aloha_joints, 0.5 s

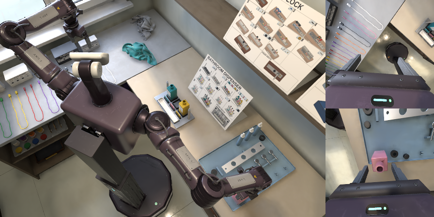R joints 88 122 -120 83 -59 5 -4, 95 -666 926, 0 1 -100, 83 -56 -1, 68. L joints -2 136 1 104 -74 44 112, 398 442 1272, 0 0 -100, 0 -100 0, 110. Torso joints 860. Base. Camera -271 -475 2190, 44 28 -86, 44 -89 -6
[-0.034, 2.377, 0.019, 1.814, -1.298, 0.770, 1.948, 1.00, 1.530, 2.131, -2.091, 1.456, -1.025, 0.085, -0.063, 0.62, 0.860, 0.000, 0.000, 0.000]

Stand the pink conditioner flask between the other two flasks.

[-0.034, 2.369, 0.016, 1.821, -1.293, 0.760, 1.954, 1.00, 1.627, 2.079, -2.273, 1.384, -0.920, 0.089, -0.061, 0.62, 0.864, 0.000, 0.000, 0.000]
